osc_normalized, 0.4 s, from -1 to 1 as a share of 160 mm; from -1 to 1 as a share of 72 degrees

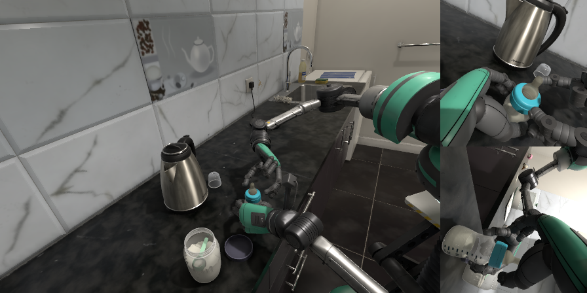R 472 -238 966, 71 57 -41, -62 79 3, 67, tips 15 8 125, 25 94 124, 6 86 126, -10 40 66, -21 39 59. L 492 -225 914, -22 -82 -53, -97 26 0, 45, tips 15 -15 124, 23 -76 126, 6 -75 126, -10 -43 56, -22 -42 51. Camera 615 261 1390, -9 -88 -47, -98 15 -11

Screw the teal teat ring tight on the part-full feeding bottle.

[0.012, 0.005, 0.068, -0.226, 0.161, 0.326, -0.34, 0.000, 0.000, 0.000, -0.007, -0.037, 0.006, 0.000, 0.000, 0.000, 0.000, 0.000, 0.000, 0.000, 0.000, 0.000, 0.000, 0.000, 0.000, 0.000, 0.000, 0.000, 0.37, 0.009, 0.002, -0.004, 0.000, 0.000, 0.000, 0.000, 0.000, 0.000, 0.000, 0.000, 0.000, 0.000, 0.000, 0.000]
